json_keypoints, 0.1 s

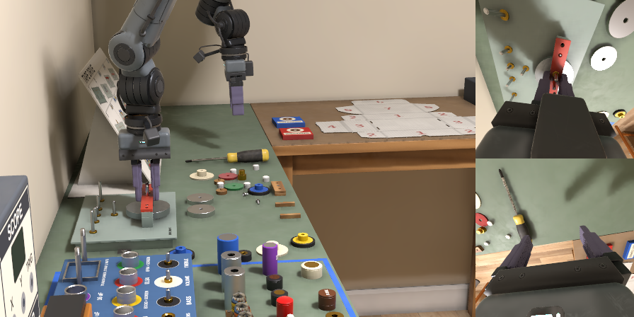R 125 -138 117, -4 3 -100, -2 -100 -3, 94. L 337 373 62, 0 0 -100, -100 -1 0, 21. Base. Camera 267 1793 526, -7 -96 -27, -100 8 -2
{"right": {"points": [129.5, -141.9, 236.4, 126.1, -80.9, 118.4, 123.7, -194.8, 114.6]}, "left": {"points": [337.4, 373.1, 182.2, 316.4, 372.8, 62.3, 357.7, 373.4, 62.2]}, "base": [0.0, 0.0, 0.000]}

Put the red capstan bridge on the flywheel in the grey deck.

{"right": {"points": [128.0, -102.5, 216.4, 125.3, -42.4, 98.0, 120.9, -156.3, 95.1]}, "left": {"points": [338.3, 374.0, 180.2, 328.2, 373.9, 60.3, 348.3, 374.3, 60.2]}}
